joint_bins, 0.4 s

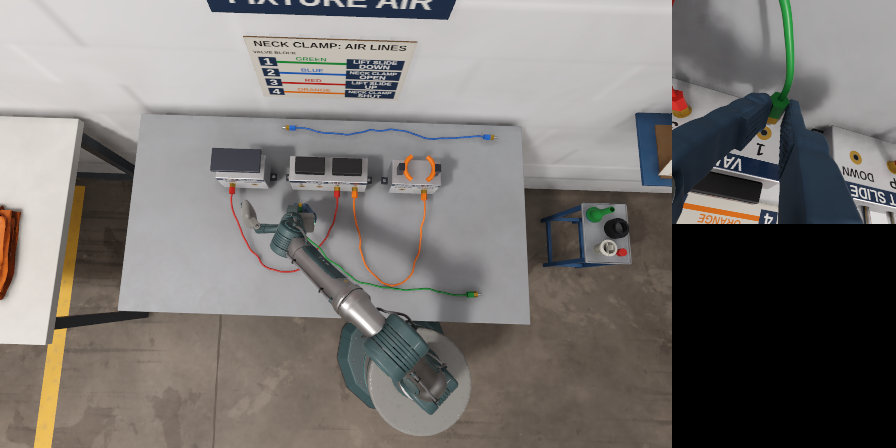R joints -25 24 95 -31 43 64, 645 196 69, 46 -17 -87, 33 94 -1, 14. Torso joints 17. Base. Camera 365 172 1310, 16 -6 -99, -33 -94 0

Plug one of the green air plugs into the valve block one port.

132 136 119 131 128 122 0 128 128 128 128
